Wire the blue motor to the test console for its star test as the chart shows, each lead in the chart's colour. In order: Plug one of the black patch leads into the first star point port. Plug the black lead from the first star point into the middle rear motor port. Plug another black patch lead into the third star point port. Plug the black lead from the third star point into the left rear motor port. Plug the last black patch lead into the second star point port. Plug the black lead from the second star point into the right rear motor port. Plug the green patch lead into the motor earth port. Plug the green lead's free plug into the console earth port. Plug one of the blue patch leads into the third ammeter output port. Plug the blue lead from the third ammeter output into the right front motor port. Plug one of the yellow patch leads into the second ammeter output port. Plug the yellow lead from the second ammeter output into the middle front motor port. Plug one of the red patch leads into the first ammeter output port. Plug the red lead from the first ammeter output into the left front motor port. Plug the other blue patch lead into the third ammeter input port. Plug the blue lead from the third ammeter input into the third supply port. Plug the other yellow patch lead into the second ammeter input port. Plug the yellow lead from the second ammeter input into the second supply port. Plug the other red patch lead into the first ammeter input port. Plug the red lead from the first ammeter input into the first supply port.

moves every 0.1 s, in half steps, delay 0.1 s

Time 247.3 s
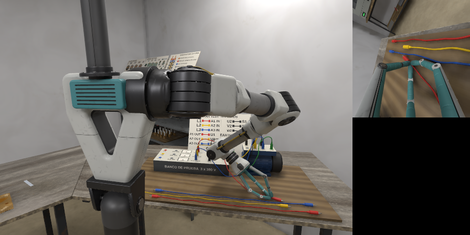C512 R597634454563563454449578537002t500491700i506501701m493501701e585531423

R498468498i492498499m508498499
R498448498t500508497i486494494m513495495
R498424500t500516494i476489488m523489489
R498410498t500522490i468484482m531485483
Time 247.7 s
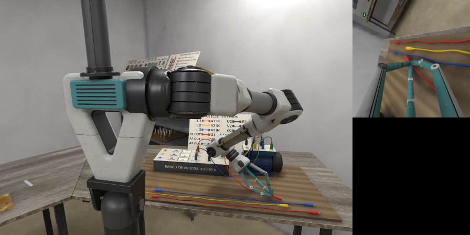C512 R597628454562563454449577537000t500494699i505500701m494501701e587528421

R498426498t500521491m530485484
Ri469485483
hold
hold
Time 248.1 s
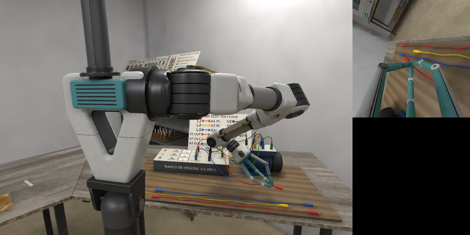C512 R598619454562563454449577537000t500495698i505501701m495501701e589524418

hold
R496470506506506500500t500522490i465482480m534483481e506480494
R498442514514512500500t500527487i460479475m539480476e512466486
R501416526524520501500i459479474m540479475
